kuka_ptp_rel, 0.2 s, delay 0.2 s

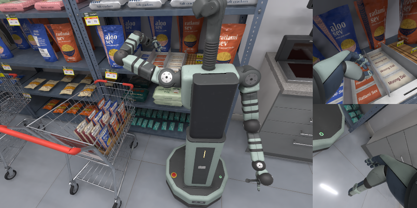R joints -16 13 8 44 16 84 27, -213 -355 482, -19 -13 -97, 94 -30 -14, 81, tips 13 -10 103, 18 89 104, 3 90 105, -11 90 102. L joints 139 69 55 98 45 -25 -43, 529 282 1065, 0 -55 -84, -99 12 -8, 13, tips 13 -27 105, 20 -52 105, 6 -52 105, -9 -34 55. Torso joints 673. Base. Camera -725 169 1631, 74 11 -67, 8 -99 -8

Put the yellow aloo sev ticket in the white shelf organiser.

L: PTP_REL {A1 -1.79, A2 -5.66, A3 1.56, A4 2.01, A5 -2.41, A6 3.50, A7 6.89}
L: GRIP(13.3)
